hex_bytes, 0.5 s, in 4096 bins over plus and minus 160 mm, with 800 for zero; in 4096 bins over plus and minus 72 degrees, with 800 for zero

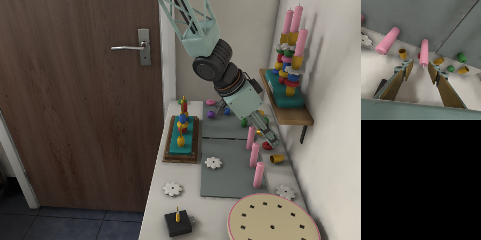R 284 543 750, 60 80 11, -18 0 98, 55. Base. Camera 599, 0 54 84, 100 1 0

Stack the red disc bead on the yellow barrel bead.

8097FB80F800800800AFA800800800
